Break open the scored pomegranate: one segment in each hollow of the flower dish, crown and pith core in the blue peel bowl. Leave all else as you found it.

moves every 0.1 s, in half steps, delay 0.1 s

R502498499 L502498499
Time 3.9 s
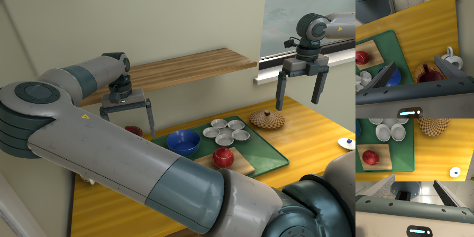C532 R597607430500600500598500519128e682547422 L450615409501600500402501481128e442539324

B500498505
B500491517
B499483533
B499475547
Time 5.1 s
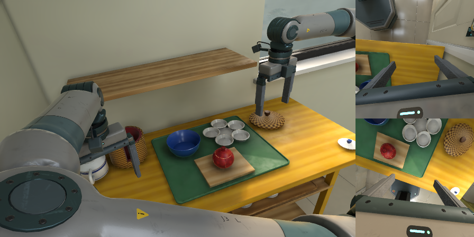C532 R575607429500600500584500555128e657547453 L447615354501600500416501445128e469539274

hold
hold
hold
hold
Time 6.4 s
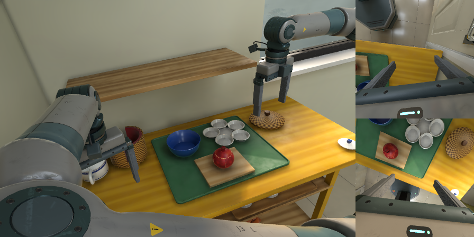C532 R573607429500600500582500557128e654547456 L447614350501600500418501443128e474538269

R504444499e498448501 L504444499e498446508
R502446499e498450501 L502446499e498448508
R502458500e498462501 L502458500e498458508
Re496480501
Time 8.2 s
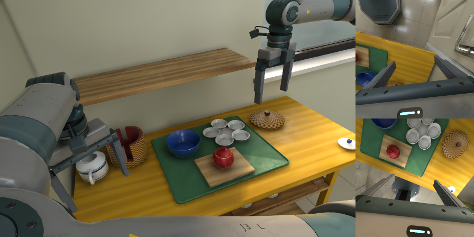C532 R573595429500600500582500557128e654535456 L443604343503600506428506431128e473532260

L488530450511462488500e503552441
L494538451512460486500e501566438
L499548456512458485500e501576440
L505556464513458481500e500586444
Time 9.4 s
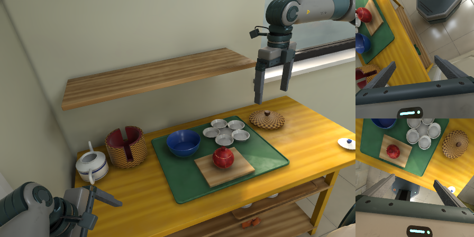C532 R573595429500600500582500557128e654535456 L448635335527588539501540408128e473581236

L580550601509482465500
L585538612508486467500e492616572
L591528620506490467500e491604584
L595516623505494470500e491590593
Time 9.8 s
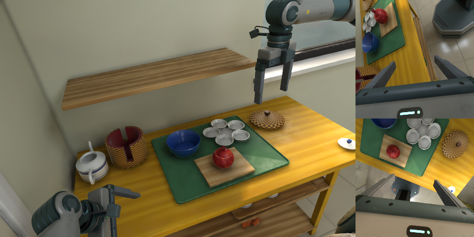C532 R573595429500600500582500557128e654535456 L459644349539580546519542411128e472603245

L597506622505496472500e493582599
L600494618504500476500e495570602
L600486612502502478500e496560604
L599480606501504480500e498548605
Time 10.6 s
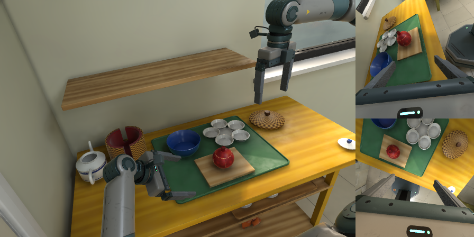C532 R573595429500600500582500557128e654535456 L495644392561563548532535412128e471625279

L569474554498506493500
L559478544499504496500
L547480533499504496500
L533484523
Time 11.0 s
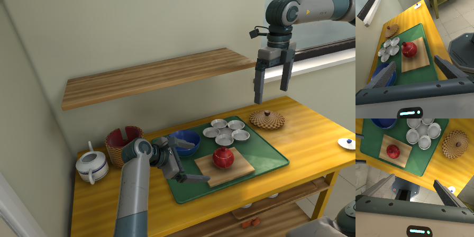C532 R573595429500600500582500557128e654535456 L508640402566561544531532410128e471627292

L519490513
hold
L504496501
hold
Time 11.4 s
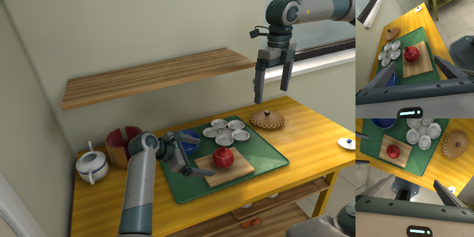C532 R573595429500600500582500557128e654535456 L512638405567560543530531410128e472628297

hold
L502498499
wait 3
L505496497
hold
hold
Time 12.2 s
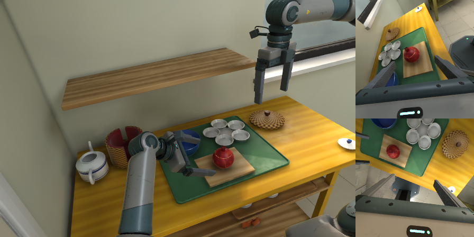C532 R573595429500600500582500557128e654535456 L512638405568560543530531410128e472628297

hold
R491510496500502500500 L506500501500494494500
R477524494500506500500 L511502505501488488500
R455546491500512500500 L519506507501480482500
R438562491500516500460 L522508510502476478500
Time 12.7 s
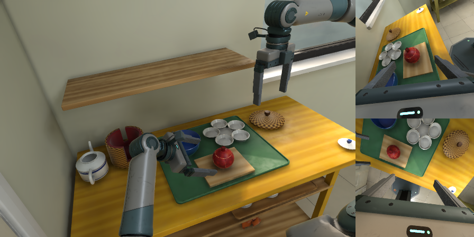C532 R572596429500600500583500556128e652536456 L513638406568558545533530411128e472629295

R425576487500520500460e423530495 L524512510501472473500
R419582486501522502460 L524514512501470471500
R417584485501522502460 L524518512501470471500
R417584485501520502460 L524522512501470471500
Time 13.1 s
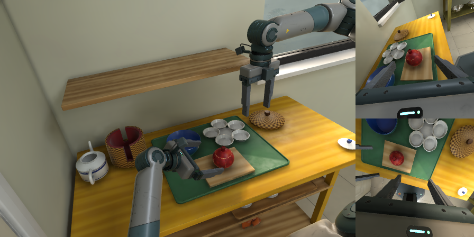C532 R559609427501600500589499546081e639540455 L517640408568547557552524418128e475635289

R417584487500518502488 L524530512501468471500
R417584487500516502500 L522538512501468471500
R421580486 L520552509501470471500
R427574488501506502500 L518560509501472473500
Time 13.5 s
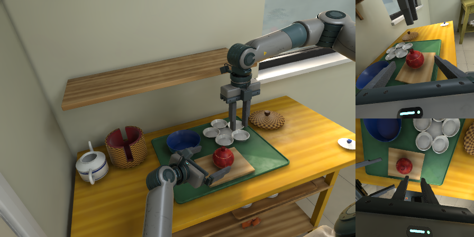C532 R545623425501600500593500536040e623549453 L520645410564537568568514428128e481643281

R443558490501504502500 L515558508500476477500e542542471
R461540492 L513546507500482484500
R481520495 L509526504
R492508498
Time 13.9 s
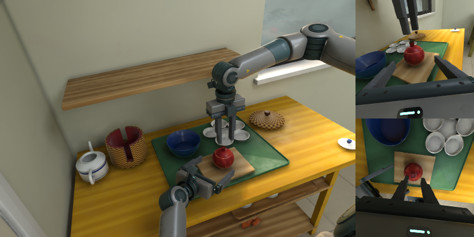C532 R532636423501600500595500532040e612557449 L523656412556527578581501442128e489650275

L502500499500498500500
L502500499
hold
hold
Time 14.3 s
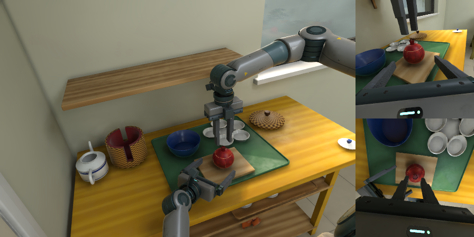C532 R531637423500600500595500532040e611558449 L523658412555526580582500443128e490651274

hold
R506496500
L504496501
R506496500
hold
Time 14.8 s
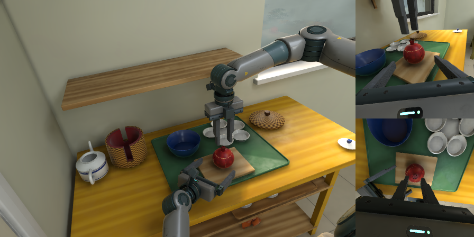C532 R531637423500600500595500532040e611558449 L523658412555526580582500443128e490651274

L502498500
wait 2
R502506499e495498497 L510502509
R502514499e494506499 L516506518
R502524500e492512498 L525510533
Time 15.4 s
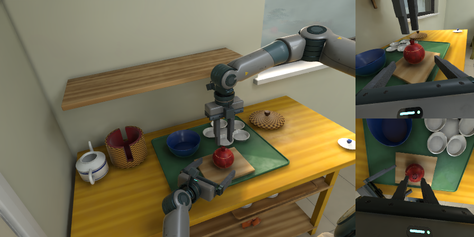C532 R531637423500600500595500532040e612557449 L523658412555526580582500443128e490652274

R502528500e494520500 L529514540500498500476
R502532500 L532516545
R502530500 L534516544
R502526500 L528512538500498500500
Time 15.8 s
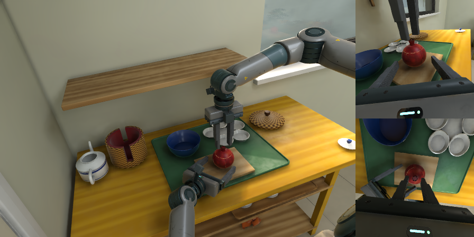C532 R531642423500600500595500532040e611559449 L527660418554526580583500444108e493655281

R502520500 L524510529
R502512499 L514506518
R502506499500500500472 L508502508500498500476
hold
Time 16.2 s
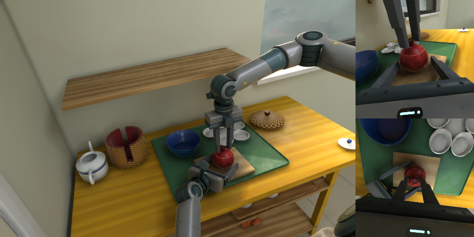C532 R531647423500600500595500532040e610562449 L532663425554526580583500444104e495657286

hold
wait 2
R502496500500500500493
R502494500500500500504 L504498499500500502504
R502490500
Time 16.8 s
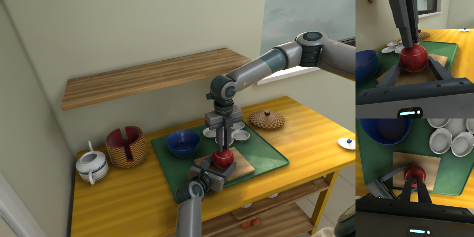C532 R531647423500600500595500532017e610562449 L532663425553526581584499445086e495658286

R504482499
R504468499
R502456500501500502500
R489440512505498503500 L502498500
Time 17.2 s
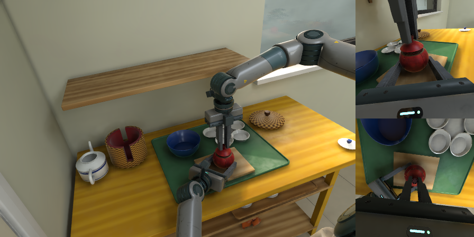C532 R531643423500600500595500532017e611561449 L532663425553526581584500445085e495657286

R471434526513494505500
R445458546522490510500
R424492563531486516500
R413518573534484519500
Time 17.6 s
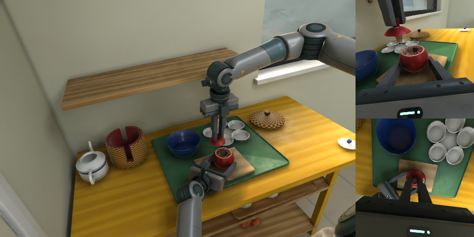C532 R524635429496600509593501536017e609555447 L532663425553526581584500445085e495657287

R409526576538484520500
R409528576538482520500
R407528575538482520500e456522470
R409526576538482520500
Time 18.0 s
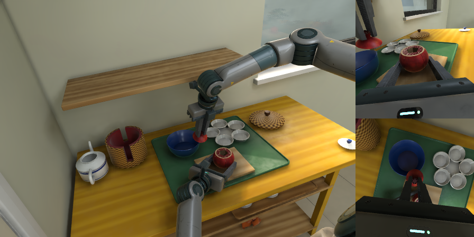C532 R510639441485595527590502544017e601557442 L532663425553526581584500445085e495657287

R414524571536484519500
R430518557531486516500
R450512541521490514500
R474506522513494507500
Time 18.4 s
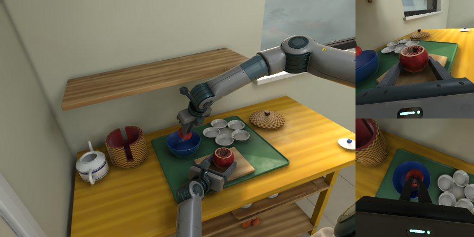C532 R494643453472585544585500553017e594562438 L532663425553526581584500445085e495657287

hold
R500500502
hold
hold
R497514503500500502500
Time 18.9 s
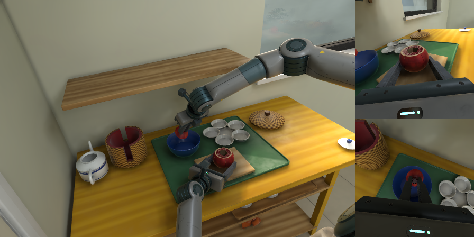C532 R491644456469582548583500555017e593563437 L532663425553526581584500445085e495657287

R492534508
R486558515
R483570518
R490566516
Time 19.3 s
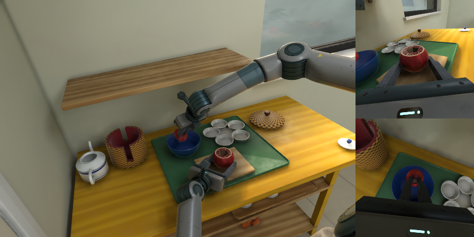C532 R489650458468582547583500555017e591568436 L532663425553526581584500445085e495657287

R496550507
R500524502
R502508499502500500523
hold
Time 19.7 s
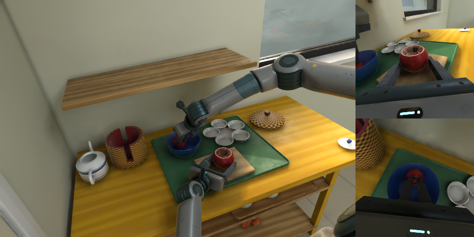C532 R487660460468582548583500555017e589575434 L532663425553526581584500445085e495657287

R504496499500500500500
hold
R504494499
R509482490
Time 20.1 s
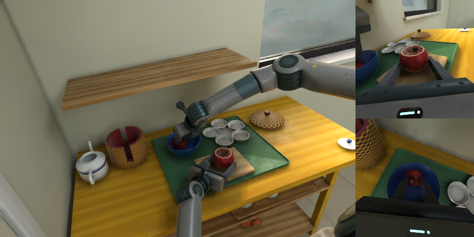C532 R487660460468582548583500555040e589575434 L532663425553526581584500445085e495657287

R516464479
R528438464
R544420449500502500500
R565418438502508500500
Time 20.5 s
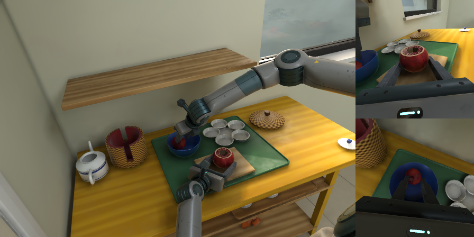C532 R489655457468582548583500555040e591571436 L532663425553526581584500445085e495657287

R587432435502514500491
R605458434504520501500
R617478437504524501500
R623492438504526501500
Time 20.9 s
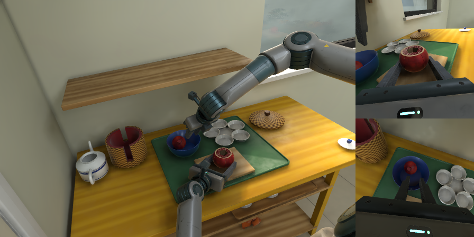C532 R502643445470581551587500550031e597558439 L532663425553526581584500445085e495657287

R623498438504524501500
R620510440504518501500
R614522442502512500500
R592534453
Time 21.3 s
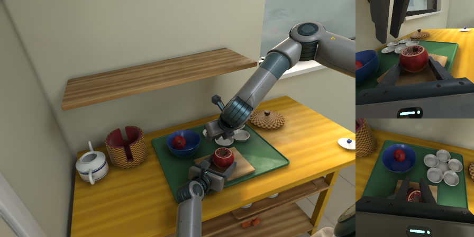C532 R523642434476579557593501538031e601553441 L532663425553526581584500445085e495657287

R566540467
R537538483
R518534492
R511520499e498510501
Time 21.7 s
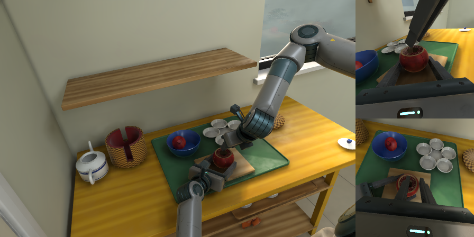C532 R536648428478579558594501535031e603556443 L532663425553526581584500445085e495657287

R512510501497500503500
R514502503495500511500
R516502504493500521500
R516504504489500526500
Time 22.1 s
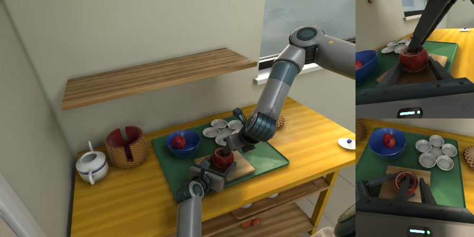C532 R537651428476579557594503535031e604557444 L532663425553526581584500445085e495657287

R517504504489500528500
R516504504488500530500
R516504504488500532500
R516502504488500532500
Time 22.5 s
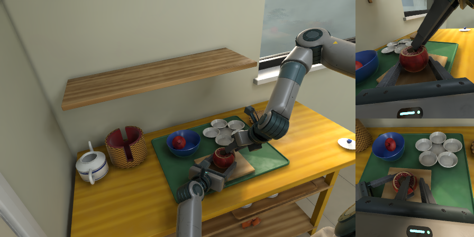C532 R540652429463577552592521534031e613561451 L532663425553526581584500445085e495657287

R516502504488500530500
R512500503493500521500
hold
R502498499499500504500
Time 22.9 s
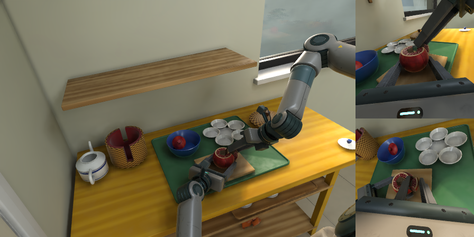C532 R542653429451573547587538532031e625568457 L532663425553526581584500445085e495657286

hold
hold
hold
hold
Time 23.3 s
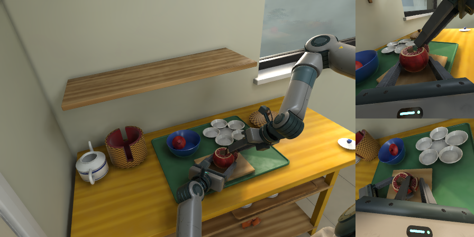C532 R542653429448572546586541532031e625568458 L532663425553526581584500445085e495657287

R499502498
R495506497
R495508497
hold
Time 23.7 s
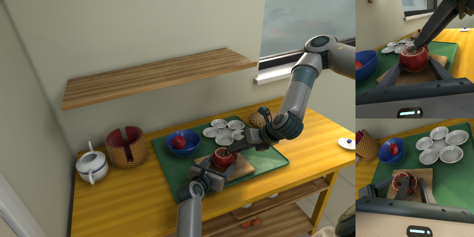C532 R541653429449572547586541532032e625569457 L532663425553526581584500445085e495657287

hold
R502498499
R502498499500500500489
hold
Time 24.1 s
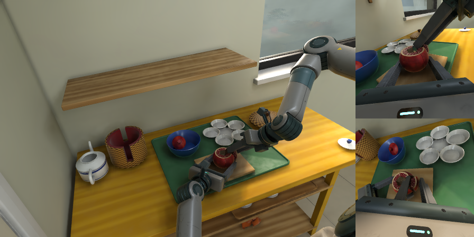C532 R541654429449572547586541532029e624570457 L532663425553526581584500445085e495657287

R500500498
R500500498
hold
R500500498500500502494
R502490499502500500500
R508472502505500495500e493466494
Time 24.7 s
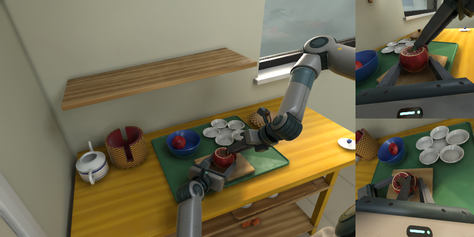C532 R541654429449572547586540532025e624570457 L532663425553526581584500445085e495657287

R513444507513502491500
R519416513518504484500
R518420535523504483500
R510446575523504481500
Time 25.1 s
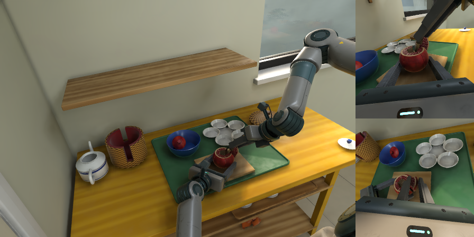C532 R542648430451571550587536533025e622561455 L532663425553526581584500445085e495657287

R502482608520502485500
R496506629518502486500
R493518632516502487500e526500511
R493520632516502487500
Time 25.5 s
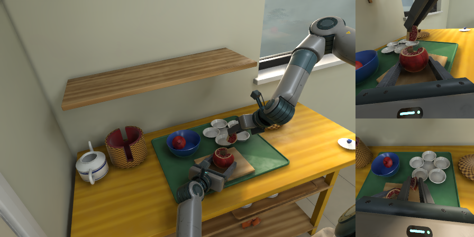C532 R543640443460569560591521535025e625553455 L532663425553526581584500445085e495657287

R492518630515502489500
R492520630515502489500
R492520628515502489500
R491520624515502489500
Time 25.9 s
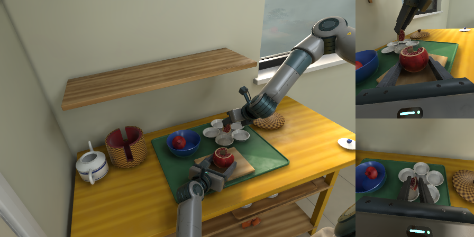C532 R542645470467566568593510535025e628555456 L532663425553526581584500445085e495658287

R494516606513502491500
R496512581510502492500
R497506551507500496500
hold
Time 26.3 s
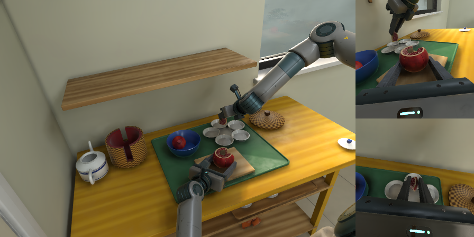C532 R540648489472563573594502535025e628558457 L532663425553526581584500445085e495657287

hold
R502498500
hold
hold
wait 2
